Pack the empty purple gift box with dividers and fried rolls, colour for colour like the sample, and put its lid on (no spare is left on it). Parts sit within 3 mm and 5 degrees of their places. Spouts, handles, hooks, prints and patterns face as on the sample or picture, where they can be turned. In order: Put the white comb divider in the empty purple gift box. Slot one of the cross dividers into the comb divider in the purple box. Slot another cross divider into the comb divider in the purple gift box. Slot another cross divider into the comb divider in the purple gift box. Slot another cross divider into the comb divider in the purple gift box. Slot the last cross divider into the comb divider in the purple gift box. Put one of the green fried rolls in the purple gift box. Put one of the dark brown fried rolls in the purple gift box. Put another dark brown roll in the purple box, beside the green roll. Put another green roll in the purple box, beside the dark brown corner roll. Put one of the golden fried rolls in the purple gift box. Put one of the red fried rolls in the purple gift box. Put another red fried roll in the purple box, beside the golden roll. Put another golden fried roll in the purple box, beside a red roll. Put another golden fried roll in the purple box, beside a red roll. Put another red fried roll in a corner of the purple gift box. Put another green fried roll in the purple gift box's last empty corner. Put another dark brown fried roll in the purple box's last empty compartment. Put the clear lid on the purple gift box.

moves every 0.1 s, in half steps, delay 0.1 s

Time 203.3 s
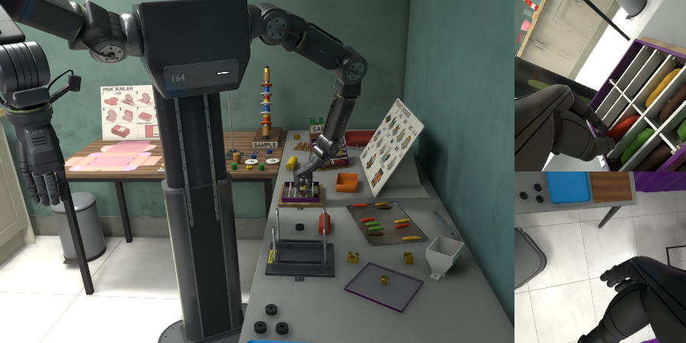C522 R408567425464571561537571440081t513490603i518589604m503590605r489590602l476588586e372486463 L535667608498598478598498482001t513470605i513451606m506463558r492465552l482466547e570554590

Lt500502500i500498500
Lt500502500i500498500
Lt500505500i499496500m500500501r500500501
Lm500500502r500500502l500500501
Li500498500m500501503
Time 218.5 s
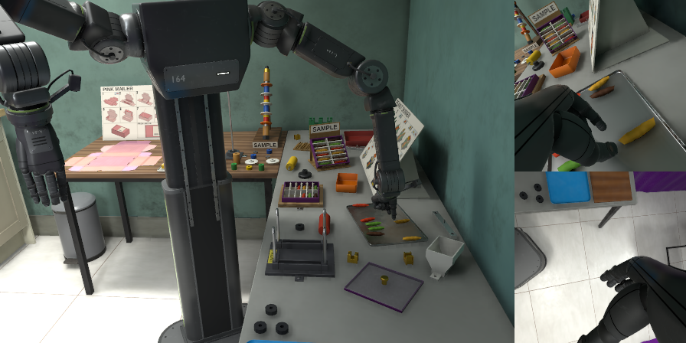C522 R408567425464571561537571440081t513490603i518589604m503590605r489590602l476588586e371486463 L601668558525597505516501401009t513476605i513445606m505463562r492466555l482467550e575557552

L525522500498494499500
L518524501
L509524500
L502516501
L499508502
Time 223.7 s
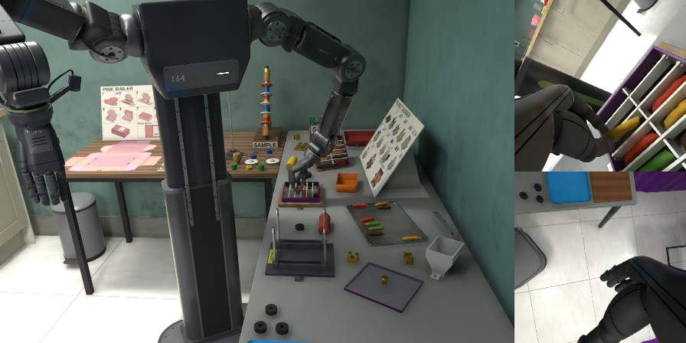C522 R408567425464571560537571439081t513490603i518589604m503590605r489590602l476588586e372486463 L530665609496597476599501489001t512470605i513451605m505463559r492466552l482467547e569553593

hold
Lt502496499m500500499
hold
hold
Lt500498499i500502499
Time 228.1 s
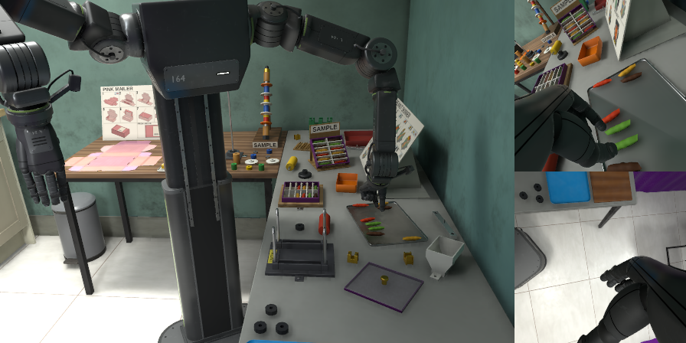C522 R408567425464571560537571439081t513490603i518589604m503590605r489590602l476588586e371486463 L590655543520598500518496402009t513476605i513445605m505463562r492466555l482467550e580547552

L550560443509534489500
L533568461505524491500
L517560482
L504538497
L498518503500502500500
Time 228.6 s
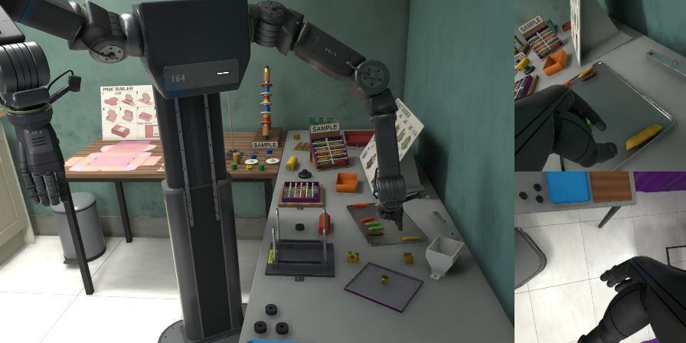C522 R408568425464571561537571440081t513490603i518589604m503590605r489590602l476588586e371485463 L599666533526597500498501400009t513476605i513445605m505463562r492466555l482467550e571560540

hold
hold
hold
L510504499498498499500
L520510497498496499500
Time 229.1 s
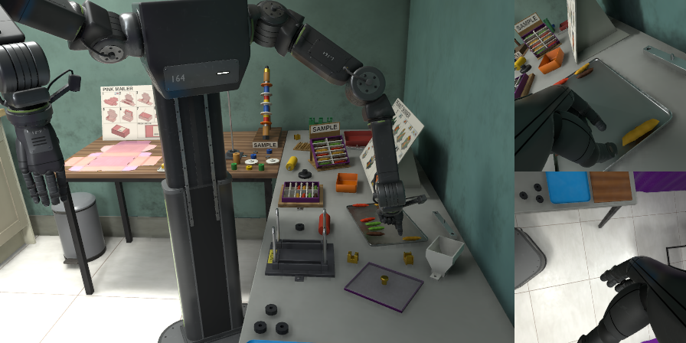C522 R408568425464571561537571440081t513490603i518589604m503590605r489590602l476588586e371485463 L599668533526597500498500400009t513476605i513445605m505463562r492466555l482467550e570561539

L527516497498494499500
L525520496499494502500
L517524498
L509524500
L502516501
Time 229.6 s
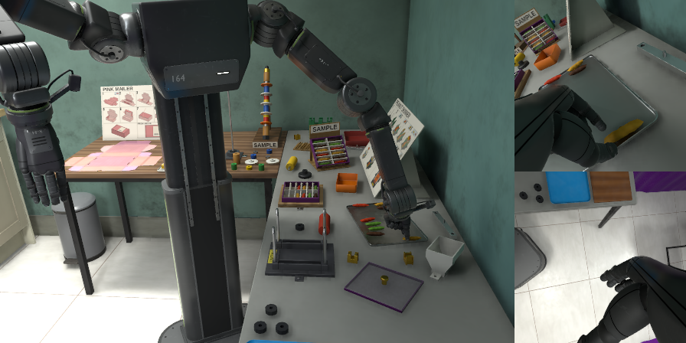C522 R408567425464571560537571439081t513490603i518589604m503590605r489590602l476588586e371485463 L604672532525597500502500400009t513476605i513445605m505463562r492466555l482467550e565567537

hold
hold
L499500502t500496500i500503500
Lt500494500i501505500
Lt500494500i501506500
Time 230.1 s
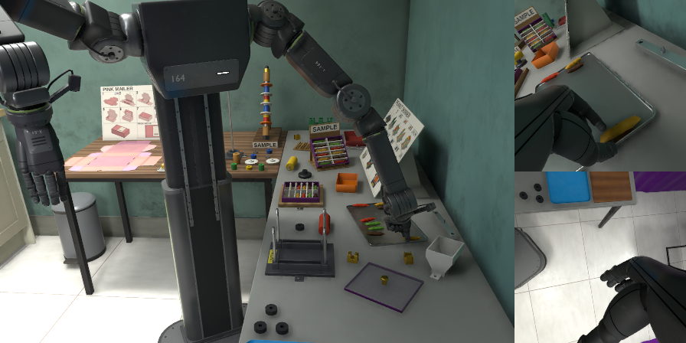C522 R408567425464571560537571439081t513490603i518589604m503590605r489590602l476588586e371485463 L604674532526597500501500400005t513473605i513448606m505463562r492466555l482467550e561571536

Lt500494500i501506500
Li500503500
Lt500495498i500504498m500500499
Lm500500498r500500498l501500499
Lt500493498i501507498m500500497l501500498
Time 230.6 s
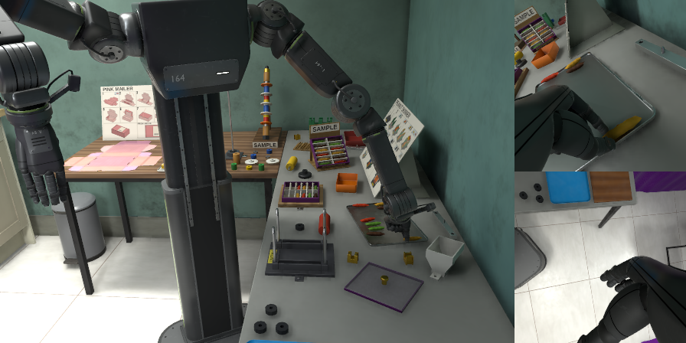C522 R408568425464571561537571440081t513490603i518589604m503590605r489590602l476588586e371485463 L604674532526597500501500400001t513470605i513451605m505463562r492466555l482467549e561571536

Lr500500498
hold
hold
hold
L499480502
L498456503m500500499r500500499l500500499
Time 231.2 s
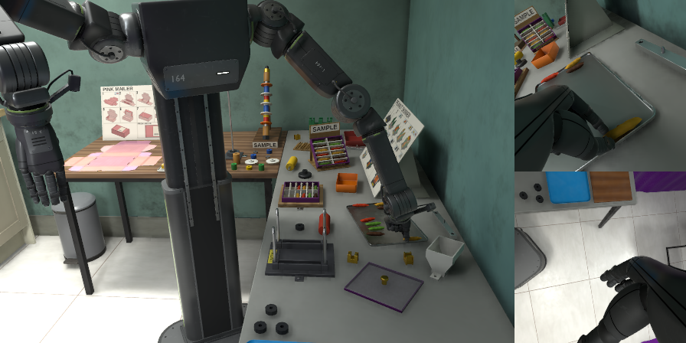C522 R408568425464571561537571440081t513490603i518589604m503590605r489590602l476588586e371486463 L604673532525597500501500400000t512469605i513451606m505463559r492466553l482467548e562570536

L492424514498494499500
L480406528496488503500
L460410551494478506500
L440428574492470509500
L427458590490462513500
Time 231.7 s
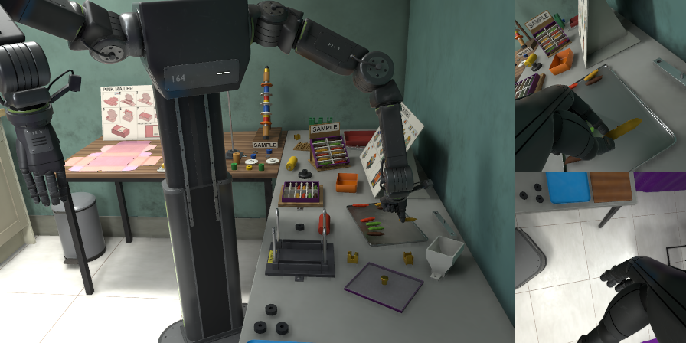C522 R408568425464571561537571440081t513490603i518589604m503590605r489590602l476588586e371485463 L600658538524597500509497400000t512469605i513451606m505463559r492466552l482467547e577552545

L421478596490460513500
L420492597489458515500
L420496597490458513500
L420498597489458515500
L419498599488458514500
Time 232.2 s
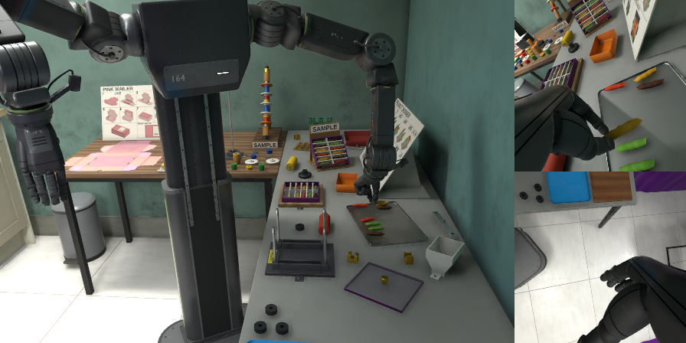C522 R408567425464571561537571440081t513490603i518589604m503590605r489590602l476588586e372486463 L581654560515599498542492410000t512469605i513451606m505463559r492466552l482467547e582541566

L420498602488456514500
L420498602489456512500
L421500600490458513500
L419500599490458513500
L419498599489458515500
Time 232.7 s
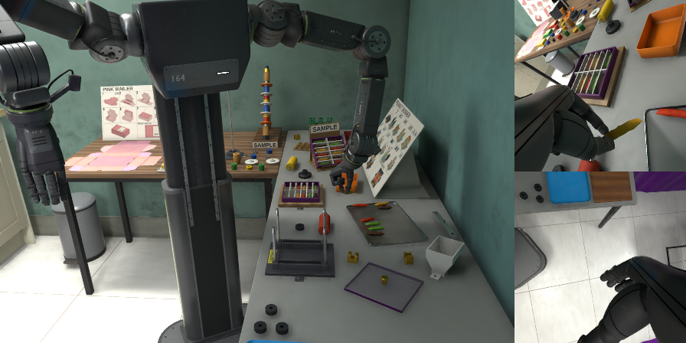C522 R408567425464571561537571439081t513490603i518589604m503590605r489590602l476588586e372486463 L565654580507600493567490426000t512469605i513451606m505463559r492466552l482467547e582537576

L419498599488458514500
L419498599488458514500
L421498600489458512500
L421498600491460511500
L423500601490460510500
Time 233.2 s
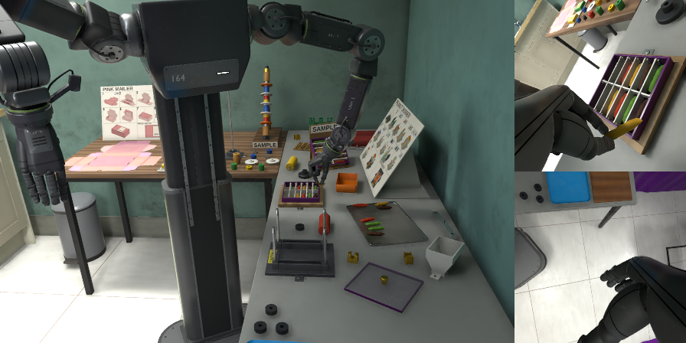C522 R408567425464571561537571439081t513490603i518589604m503590605r489590602l476588586e372486463 L545654603500599486589494455000t512469605i513451606m505463559r492466552l482467547e579537586

L425502598490460510500
L428502595488460509500
L435508583491466509500t502494499i501505499
L444514572492470507500e455544544
L458526550494480506500
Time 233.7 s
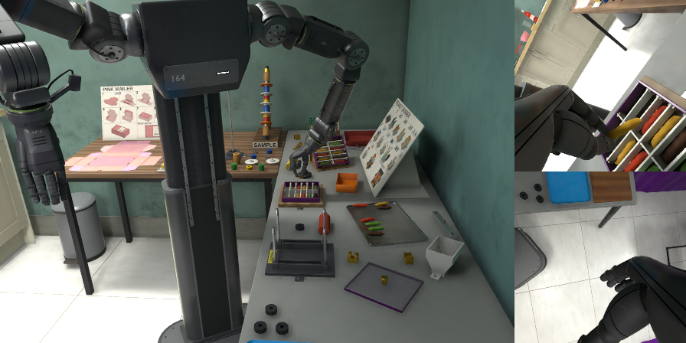C522 R408567425464571561537571439081t513490603i518589604m503590605r489590602l476588586e372486463 L531655621497598478598498479000t513469605i513451606m505463559r492466552l482467547e572543596

L472532533496486503500
L486526517499494502500
L493514508
hold
hold
